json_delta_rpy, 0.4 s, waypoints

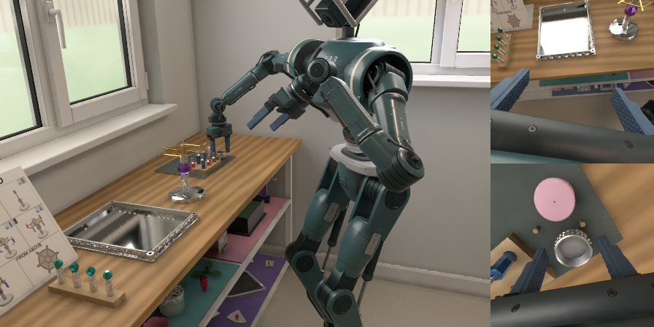R 312 -575 45, -1 2 -100, -92 -39 0, 68. L 388 194 356, 59 -43 -68, -76 -60 -27, 110. Base. Camera 792 1293 660, -29 -90 -33, -95 31 -3

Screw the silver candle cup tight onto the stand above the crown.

{"right": {"position": {"x": 0.0, "y": 0.2, "z": -12.3}, "rotation": {"roll": -0.1, "pitch": -0.1, "yaw": 0.0}}, "left": {"position": {"x": 0.0, "y": 0.2, "z": -0.1}}}
